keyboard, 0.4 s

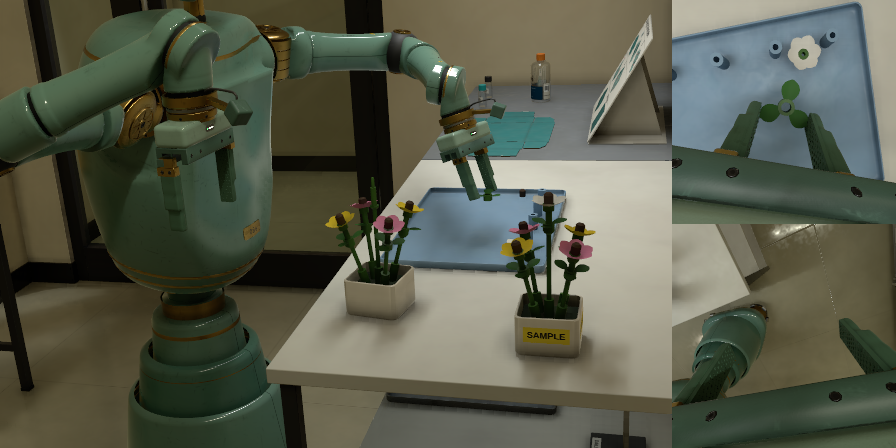R -203 373 1185, 0 100 0, -42 0 -91, 110. L 234 552 1728, 26 94 -23, -68 0 -74, 48. Base. Camera 1457, -3 33 94, 100 8 0

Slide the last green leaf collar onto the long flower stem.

L> a42 r45 s53 e16 x10
